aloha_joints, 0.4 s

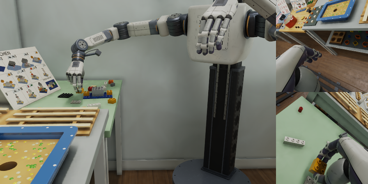R joints 63 80 -77 81 117 -49 -51, 525 -502 842, 0 0 -100, 80 61 0, 26, tips 15 26 124, 23 67 125, 6 66 125, -9 40 58, -21 40 53. L joints 75 38 -45 104 54 -104 45, 592 199 1085, 0 0 -100, -100 0 0, 96, tips 15 12 123, 21 -106 124, 4 -106 125, -13 -107 122, -28 -104 102. Torso joints 645. Base. Camera 1261 486 1150, -74 -61 -26, -63 77 -1
[1.311, 0.668, -0.785, 1.811, 0.936, -1.809, 0.785, 1.00, 0.015, 0.012, 0.123, 0.021, -0.106, 0.124, 0.004, -0.106, 0.125, -0.013, -0.107, 0.122, -0.028, -0.104, 0.102, 1.097, 1.402, -1.337, 1.408, 2.034, -0.851, -0.895, 0.27, 0.015, 0.026, 0.124, 0.023, 0.067, 0.125, 0.006, 0.066, 0.125, -0.009, 0.040, 0.058, -0.021, 0.040, 0.053, 0.645, 0.000, 0.000, 0.000]

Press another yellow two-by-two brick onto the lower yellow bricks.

[1.311, 0.667, -0.786, 1.809, 0.935, -1.809, 0.785, 1.00, 0.015, 0.012, 0.123, 0.021, -0.106, 0.124, 0.004, -0.106, 0.125, -0.013, -0.107, 0.122, -0.028, -0.104, 0.102, 1.012, 1.666, -1.350, 1.667, 2.191, -0.831, -1.068, 0.12, 0.017, 0.046, 0.118, 0.023, 0.058, 0.123, 0.006, 0.055, 0.121, -0.010, 0.042, 0.056, -0.021, 0.041, 0.051, 0.645, 0.000, 0.000, 0.000]
